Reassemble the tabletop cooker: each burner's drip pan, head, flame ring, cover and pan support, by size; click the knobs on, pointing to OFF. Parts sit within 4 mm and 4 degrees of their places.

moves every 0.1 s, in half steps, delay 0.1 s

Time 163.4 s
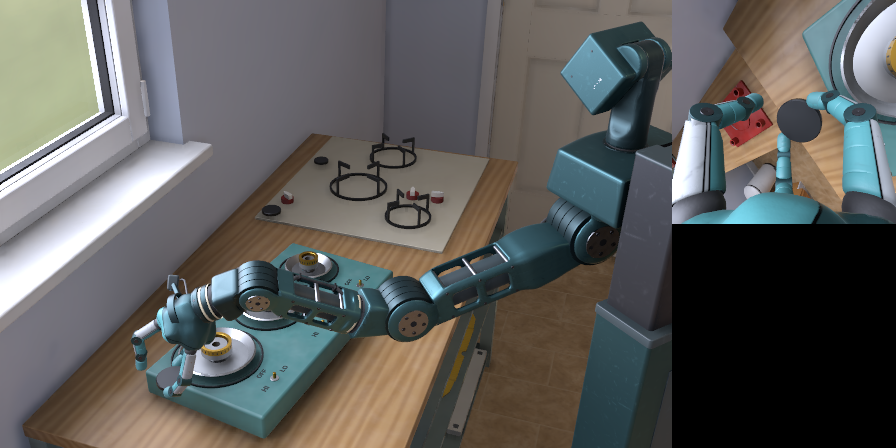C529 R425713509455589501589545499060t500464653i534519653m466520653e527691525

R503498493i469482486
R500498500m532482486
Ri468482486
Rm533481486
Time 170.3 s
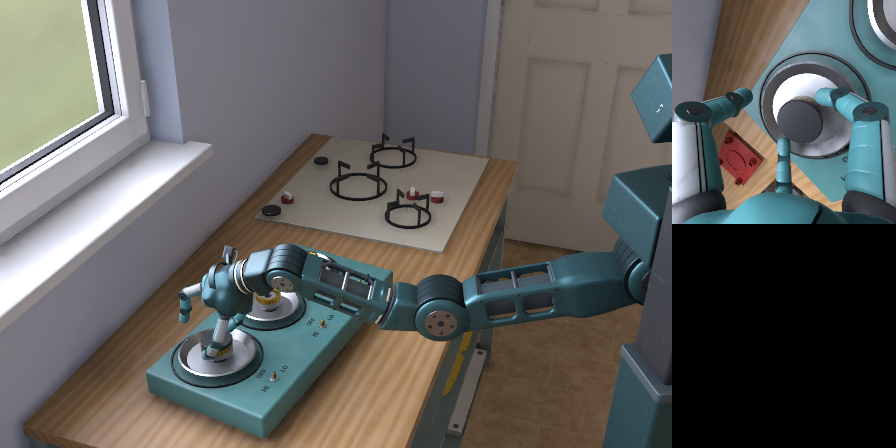C529 R439716545458589516584545469081t500451653i542524653m458524653e542690525

R500472500
hold
hold
hold
R515494541501508502500t500503500i498499500m502499500
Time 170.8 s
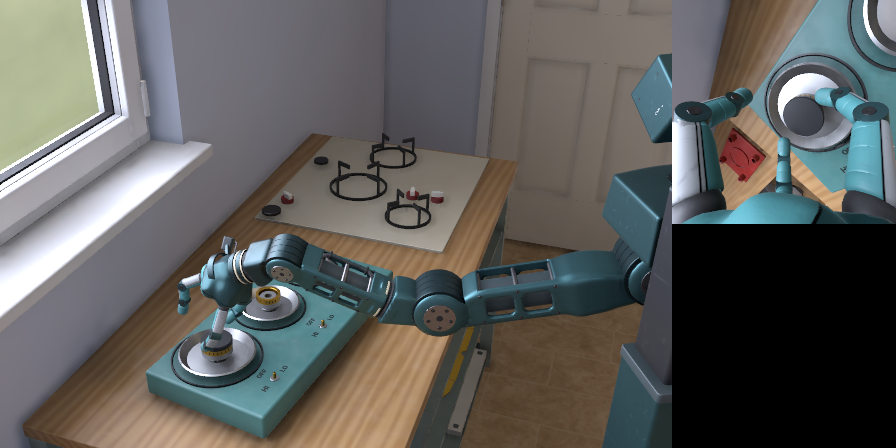C529 R439713545458589516584545469082t500451653i542524653m458524653e541688525

R530488579504516505500t500509500i493496500m507496500
R537486599504518505500t500502500i498499500m502499500
R537486599504518505500t500505499i493496499m507496499
R537484596504518505500t500504500i497498500m503498500
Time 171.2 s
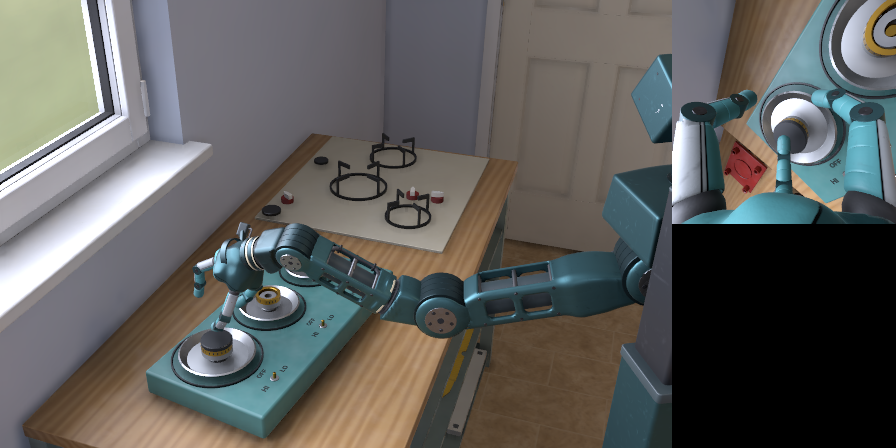C529 R445710562457587523578548461072t500456653i539522653m461522653e544694533

R537486596504518505500i496498500m504498500
R537484596504520505500t500501500
R539486595504520505500t500505499i492496499m508496499
R542486596504518505500t500502500i498499500m502499500
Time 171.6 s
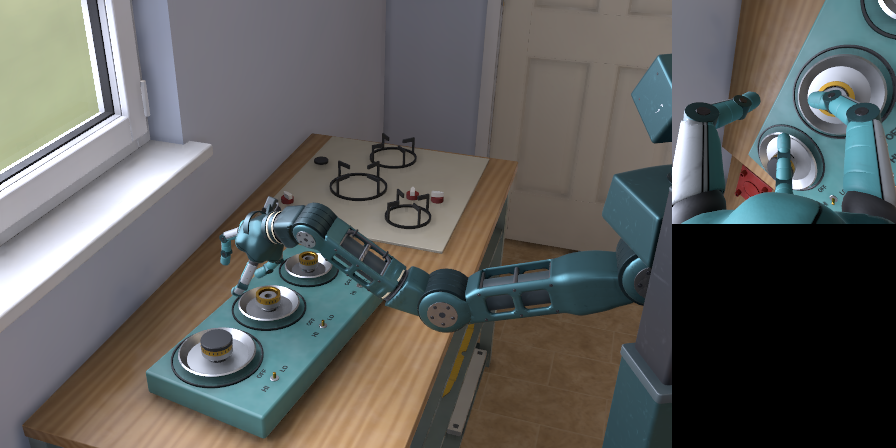C529 R454707583457585531570553451063t500460652i534520652m466520652e547697541

R546486595504518505500t500504499i496498499m504498499
R548484591504520505500t500499501i502501501m498501501
R553484587505520504500
R559484586505518504500
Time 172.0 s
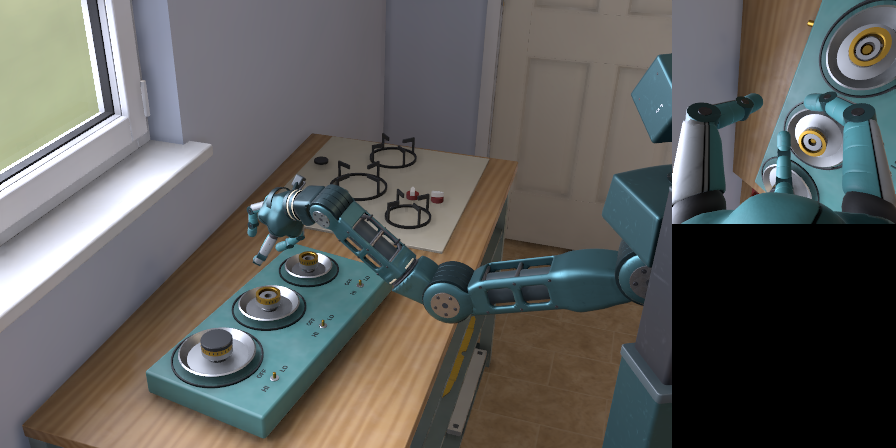C529 R464703604459583539560556443057t500463652i531518652m468518652e551699550

R562486583505518504500i501501500
R564486582505520504500
R566484581505520504500
R567484580505520504500
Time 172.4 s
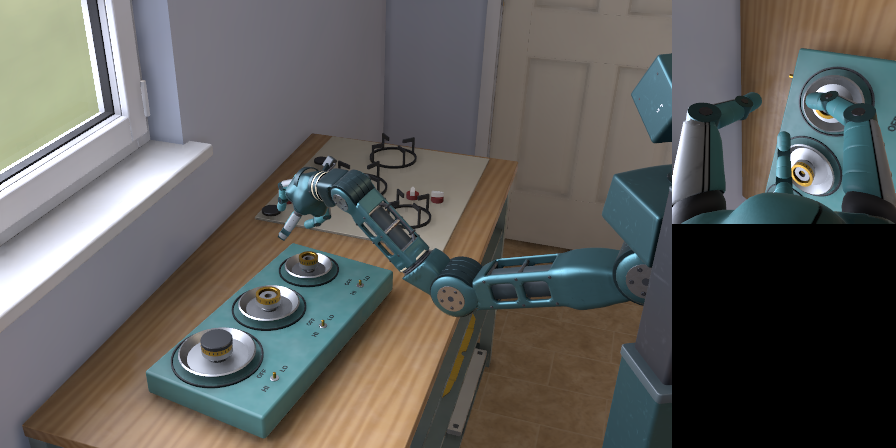C529 R478700623463580548549560437059t500462653i533519653m467519653e557701558

R566486578505518504500
R566486578505518504500
R561486574505518504500
R548488557504514502500
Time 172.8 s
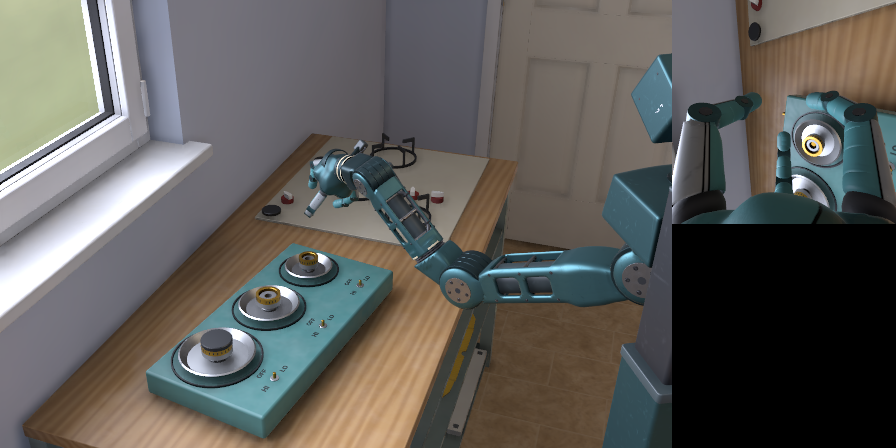C529 R493697641468577555538564433060t500462653i533519653m467519653e562702565

R532492538503510500500
R517496520
hold
hold
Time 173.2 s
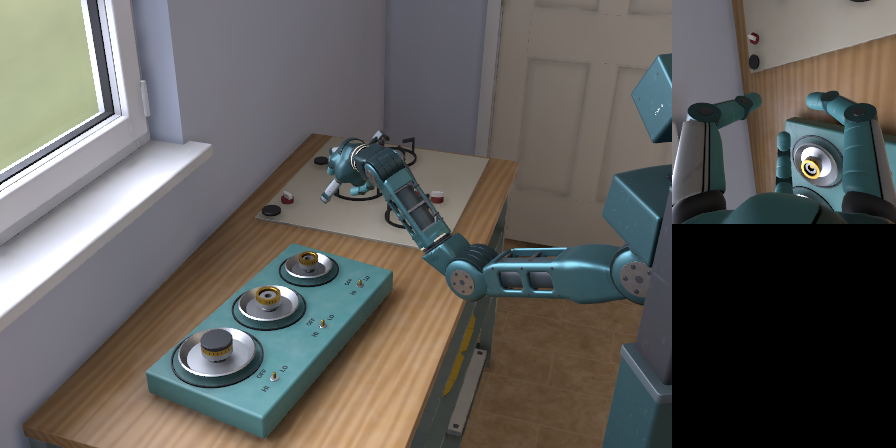C529 R500695648471576558534565432060t500462653i533519653m467519653e564701568

hold
hold
hold
R500510500e499510498
R500526500e499528498
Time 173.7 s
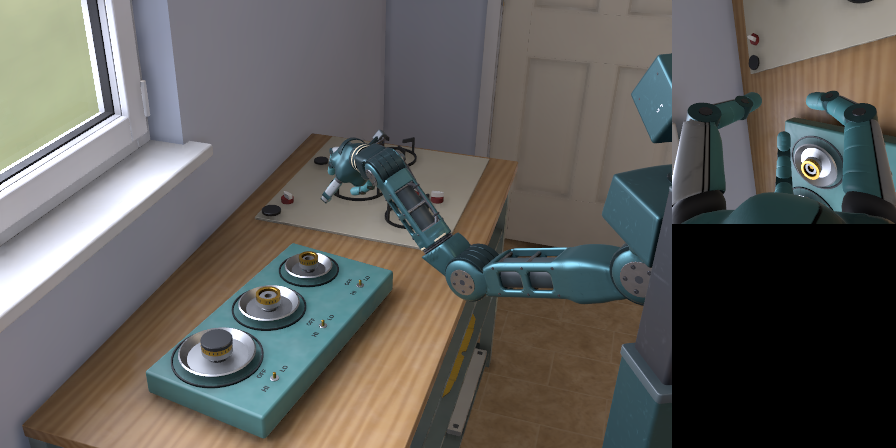C529 R499696648471576558534565432060t500462653i533519653m467519653e564702568

R500542500e500542500
R500548500e502546499
R500548500e500546497
R500542500e500544500
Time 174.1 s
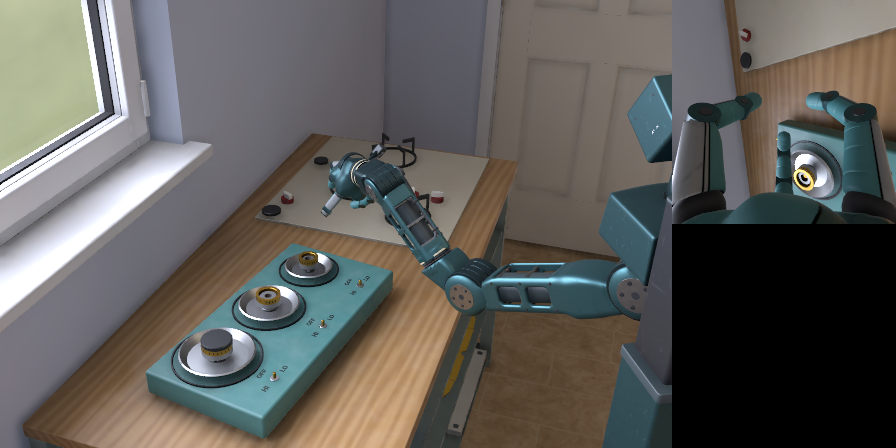C529 R499706648471576558534565432060t500462653i533519653m467519653e564712567

R500532500e498536501
R500514500
hold
hold
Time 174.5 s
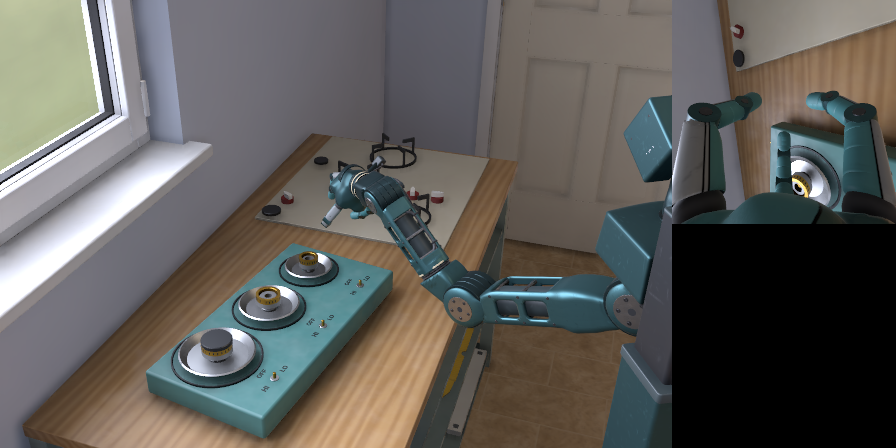C529 R499710648471576558534565432060t500462653i533519653m467519653e564716568

hold
hold
hold
B502500496
B506500487
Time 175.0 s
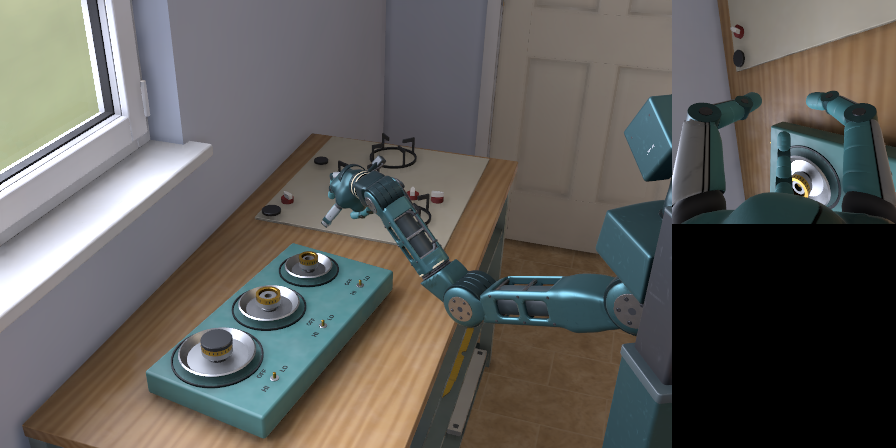C529 R500710648471576559534565432060t500462653i533519653m467519653e564716568

B511500477
R502502506 B516500467
R504502505 B521499458
B525499449
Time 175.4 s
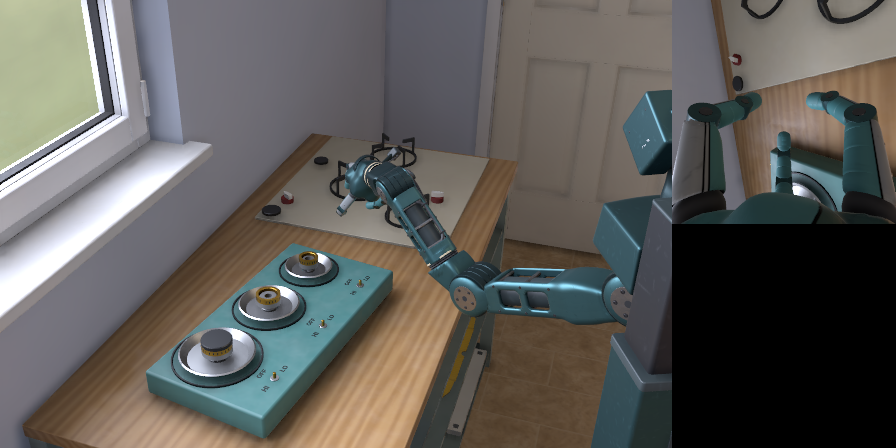C529 R514710667477576561527565429060t500462653i533519653m467519653e570716580

B528499443
R501500502 B530498437
B533498430
R504500502500502500500 B536497427
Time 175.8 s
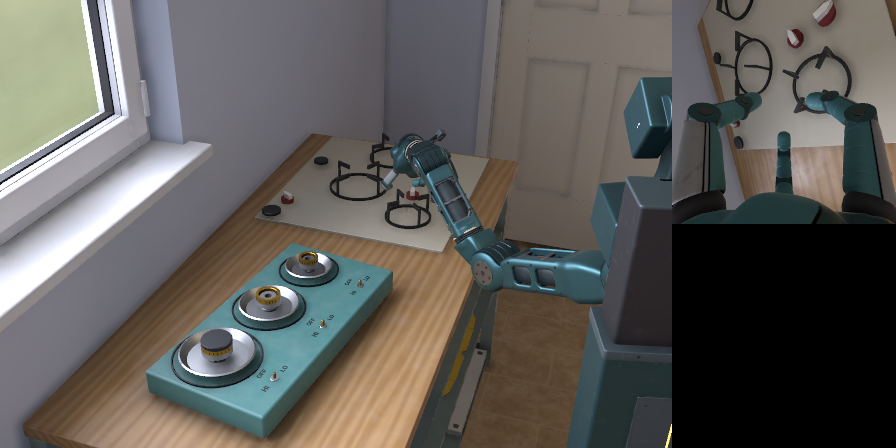C529 R548710698489576564513565425060t500462653i533519653m467519653e587716603

B538497424
B539497423
B539497422
B538497423
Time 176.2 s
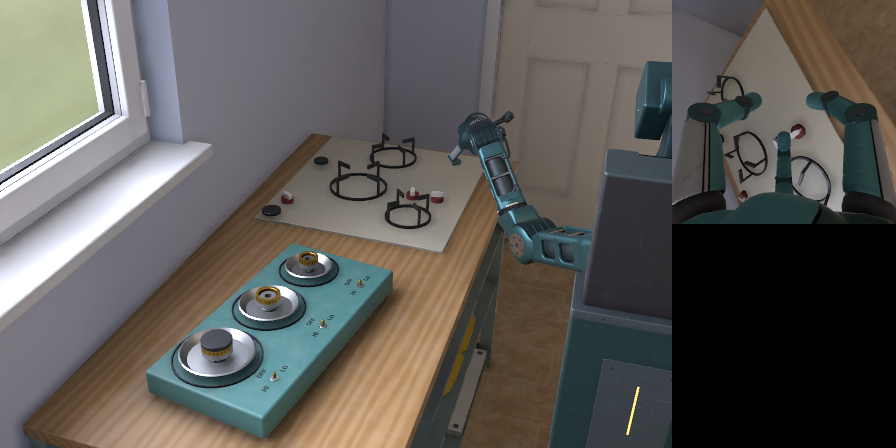C529 R598711729505576565494565424060t500462653i533519653m467519653e612716627

B538497424
B536497427
B534498432
B531498438
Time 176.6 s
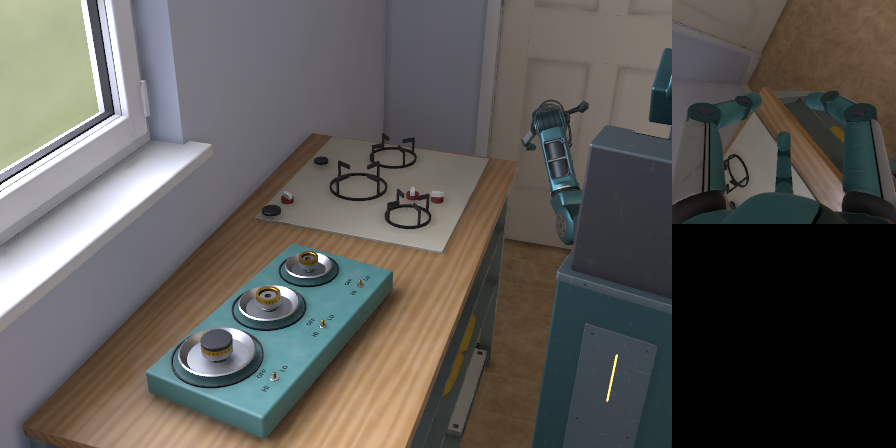C529 R651711745520576562477565428060t500462653i533519653m467519653e641716643

B528498443
R499498498 B525498449
B521499459
R497498500 B516499468
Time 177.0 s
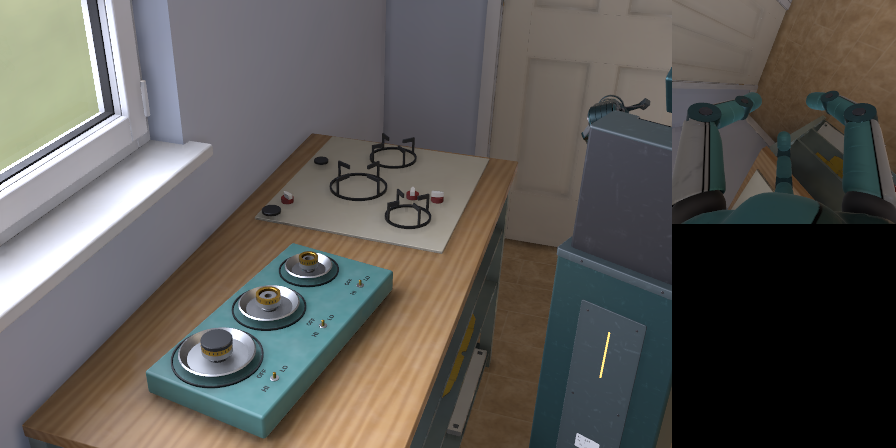C529 R689711750529576558466565432060t500462653i533519653m467519653e663716650

R494498499 B512499476
B507499484
R497500500502498499500
B503499503
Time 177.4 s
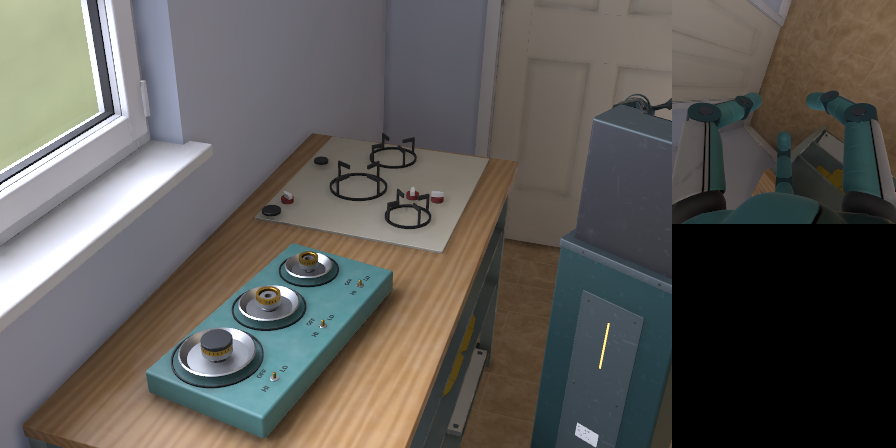C529 R700711750532576557463566434060t500462653i533519653m467519653e670717651

R496498498500500500500 B508499511
R501500502 B514500520
R502502503 B519500530
R500502503 B524500538
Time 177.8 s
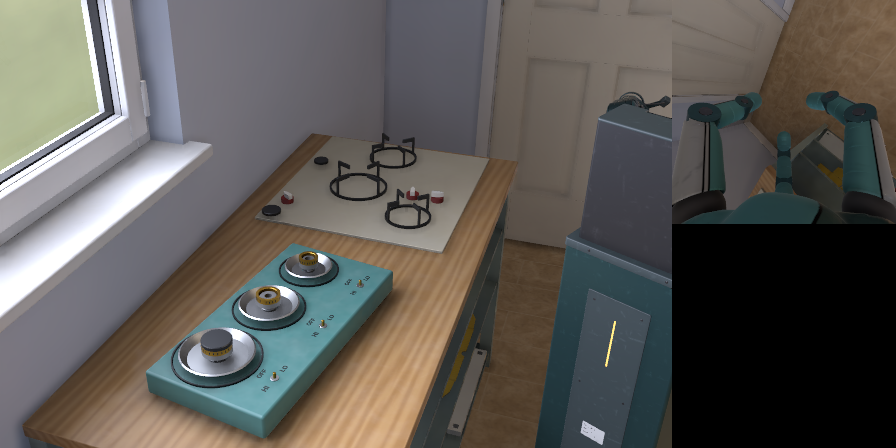C529 R694710756529576559467565432060t500462653i533519653m467519653e669716656

B529501545
B534501553
R498502501 B538502559
B542502566
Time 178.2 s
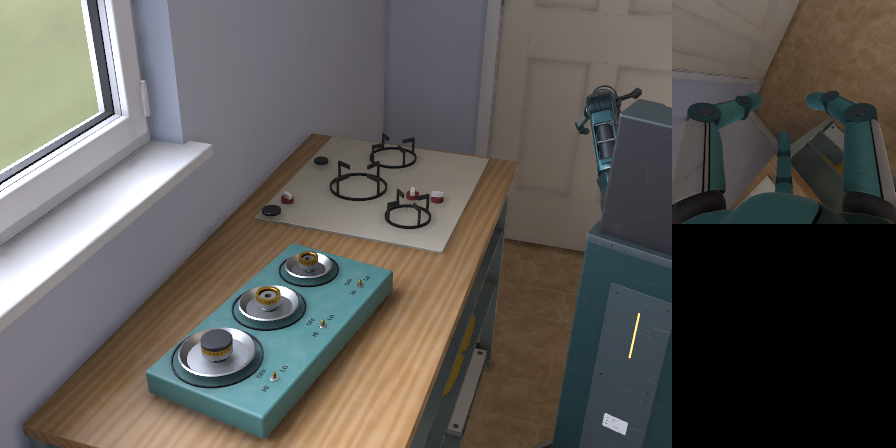C529 R676710771520575562477566428060t500462653i533519653m467519653e665716669

B546503571
B549504575
B551504578
B554504580
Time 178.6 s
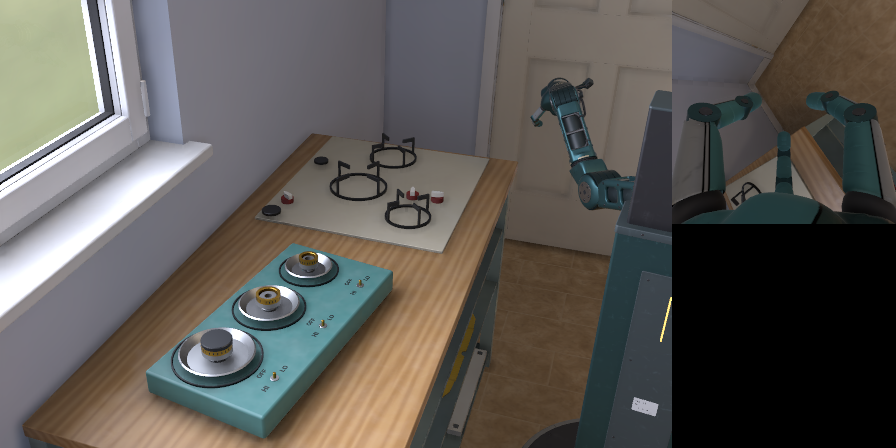C529 R643710788506576565493566425060t500462653i533519653m467519653e655716686

R498500501 B556505582
B557505584
B557505583
B557505582
